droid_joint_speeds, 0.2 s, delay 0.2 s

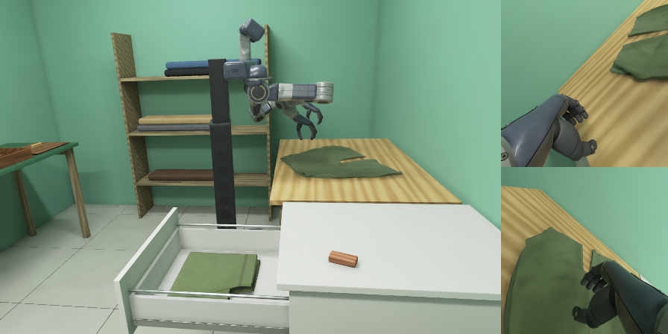R joints 8 86 -108 123 44 -103 127, 352 -25 331, 7 -2 -100, 98 -16 7, 41, tips 15 19 124, 21 75 125, 4 75 126, -12 76 122, -28 77 110. L joints 77 50 -60 90 67 -77 -31, 494 389 333, 6 -3 -100, -91 42 -7, 42, tips 15 -18 125, 21 -75 126, 4 -75 126, -13 -76 122, -27 -78 109. Torso joints 587. Base. Camera -39 -1825 747, 4 95 -30, 100 -5 -4

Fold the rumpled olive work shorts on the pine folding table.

[-0.02, 0.00, 0.01, 0.00, 0.01, -0.02, 0.01, 0.57, 0.000, 0.000, 0.000, 0.000, 0.000, 0.000, 0.000, 0.000, 0.000, 0.000, 0.000, 0.000, 0.000, 0.000, 0.000, 0.01, 0.00, 0.00, 0.00, 0.01, 0.00, -0.02, 0.57, 0.000, 0.000, 0.000, 0.000, 0.000, 0.000, 0.000, 0.000, 0.000, 0.000, 0.000, 0.000, 0.000, 0.000, 0.000, 0.000, -0.016, 0.044, -0.14]
